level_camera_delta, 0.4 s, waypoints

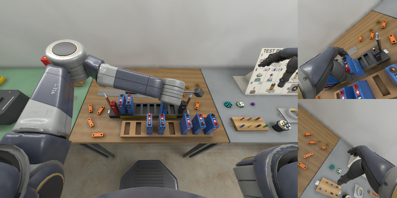R 493 308 345, 1 100 0, -1 0 100, 96, tips 15 -12 123, 21 106 124, 4 106 125, -13 107 122, -28 104 102. L 79 459 317, 0 100 0, 1 0 -100, 64, tips 15 -6 125, 24 -86 125, 6 -86 125, -10 -42 57, -22 -41 52. Base. Head 0 54. Camera 631, 0 81 58, 100 0 0

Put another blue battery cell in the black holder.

R499499499500500500500t500500500 L407498521500500500485t501471496i499515499m500515498r499499499l500500500 B500500500
